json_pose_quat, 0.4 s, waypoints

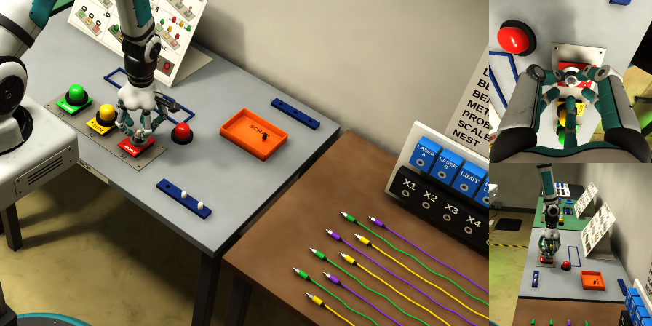R 490 68 69, 0 0 -100, -71 71 0, 40, tips 0 -28 146, 27 -9 146, 17 23 146, -16 22 146, -27 -9 146. Base. Camera -356 -773 1214, 59 36 -72, 63 -77 13
{"arm": {"position": [0.490, 0.068, 0.069], "rotation": [0.002, 0.384, -0.924, 0.001], "gripper": 0.040, "thumb": [0.000, -0.028, 0.146], "index": [0.027, -0.009, 0.146], "middle": [0.017, 0.023, 0.146], "ring": [-0.016, 0.022, 0.146], "little": [-0.027, -0.009, 0.146]}, "base": [0.000, 0.000, 0.000]}

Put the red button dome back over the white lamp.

{"arm": {"position": [0.534, 0.045, 0.089], "rotation": [0.002, 0.472, -0.882, 0.002], "gripper": 0.059, "thumb": [0.000, -0.037, 0.147], "index": [0.035, -0.011, 0.146], "middle": [0.022, 0.030, 0.147], "ring": [-0.022, 0.030, 0.147], "little": [-0.036, -0.012, 0.147]}}
